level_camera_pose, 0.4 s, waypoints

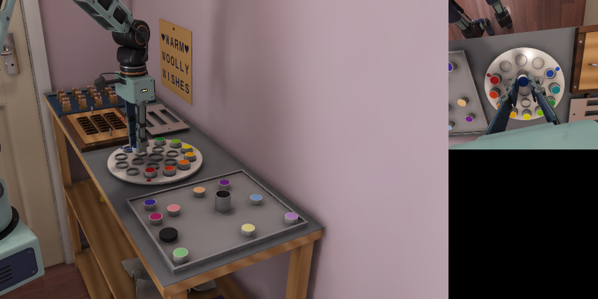R -214 494 1043, 0 100 -1, -64 1 77, 26. Camera 568, 1 44 90, 100 -3 0
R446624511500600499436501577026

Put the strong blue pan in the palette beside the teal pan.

R437628527499600499436500577016
